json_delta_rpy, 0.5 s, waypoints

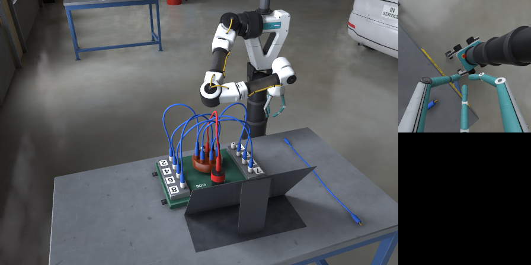R 213 -18 88, -21 0 -98, -48 87 11, 23, tips 0 -18 200, 16 9 200, -16 9 200. Base. Camera 1582 -724 935, -82 19 -54, 23 97 -1

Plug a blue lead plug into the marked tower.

{"arm": {"position": {"x": 0.4, "y": -0.1, "z": -0.1}, "rotation": {"roll": 0.1, "pitch": 0.0, "yaw": 0.0}, "thumb": {"thumb_x": 0.0, "thumb_y": 0.6, "thumb_z": -0.3}, "index": {"index_x": -0.5, "index_y": -0.3, "index_z": -0.5}, "middle": {"middle_x": 0.1, "middle_y": -0.1, "middle_z": -0.4}}, "base": {"forward": -6.6, "left": 85.3, "turn_left": -0.2}}
